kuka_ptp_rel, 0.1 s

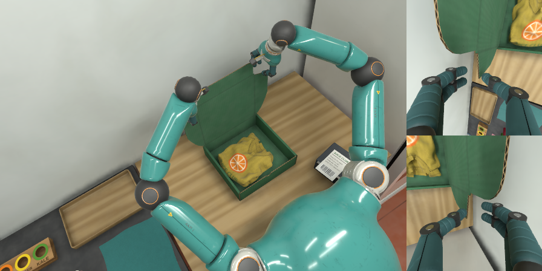R joints 144 72 -76 85 -82 98 -136, 590 -230 338, 42 1 -91, 91 1 42, 26, tips 0 -22 145, 12 21 147, -12 21 147. L joints 143 54 -69 80 -87 102 -122, 589 101 337, 42 0 -91, -91 -1 -42, 26, tips 0 22 145, 12 -21 147, -12 -21 147. Torso joints 365. Base. Camera -66 297 1189, 52 -19 -83, -54 -83 -15

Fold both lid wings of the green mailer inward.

R: PTP_REL {A1 -0.59, A2 0.51, A3 0.00, A4 1.05, A5 -0.11, A6 -0.56, A7 0.41}
R: GRIP(22.2)
R: SET_thumb({thumb_x 0.0, thumb_y 1.3, thumb_z -0.5})
R: SET_index({index_x 0.0, index_y -1.1, index_z -0.5})
R: SET_middle({middle_x 0.0, middle_y -1.1, middle_z -0.5})
L: PTP_REL {A1 -0.56, A2 0.28, A3 -0.01, A4 0.98, A5 -0.15, A6 -0.43, A7 0.55}
L: GRIP(18.2)
L: SET_thumb({thumb_x 0.0, thumb_y -2.8, thumb_z -0.5})
L: SET_index({index_x 0.0, index_y 1.6, index_z -0.5})
L: SET_middle({middle_x 0.0, middle_y 1.6, middle_z -0.5})
